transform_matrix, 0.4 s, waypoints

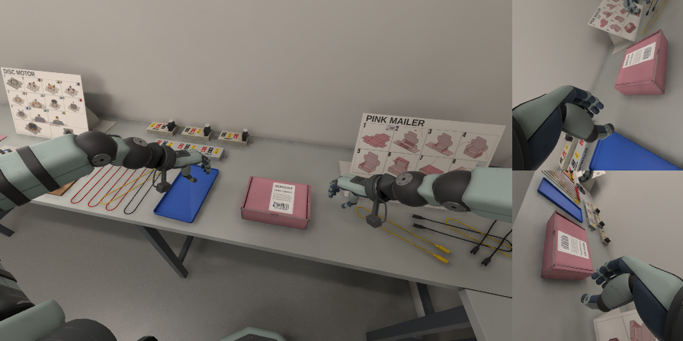R 510 -155 952, 9 7 -99, 69 71 11, 30, tips 12 18 105, 18 61 105, 3 61 105, -11 61 102. L 513 251 975, 14 -10 -98, -77 61 -17, 30, tips 12 -18 104, 17 -61 105, 4 -60 105, -10 -61 102. Base. Head 10 47. Camera 133 15 1443, 67 12 -73, 17 -98 0
right matrix: -0.716 0.692 0.090 0.510 0.698 0.712 0.073 -0.155 -0.013 0.115 -0.993 0.952; gripper: 0.030; thumb: 0.012 0.018 0.105; index: 0.018 0.061 0.105; middle: 0.003 0.061 0.105; ring: -0.011 0.061 0.102
left matrix: -0.619 -0.773 0.138 0.513 -0.786 0.610 -0.105 0.251 -0.003 -0.173 -0.985 0.975; gripper: 0.030; thumb: 0.012 -0.018 0.104; index: 0.017 -0.061 0.105; middle: 0.004 -0.060 0.105; ring: -0.010 -0.061 0.102
base: 0.000 0.000 0.000
head: 0.174 0.821

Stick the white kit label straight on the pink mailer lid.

right matrix: -0.613 0.778 0.135 0.509 0.790 0.605 0.099 -0.246 -0.005 0.168 -0.986 0.973; middle: 0.003 0.061 0.106; ring: -0.011 0.062 0.102
left matrix: -0.618 -0.774 0.139 0.513 -0.786 0.610 -0.104 0.250 -0.004 -0.173 -0.985 0.975; thumb: 0.013 -0.017 0.104; middle: 0.004 -0.061 0.105
head: 0.172 0.821
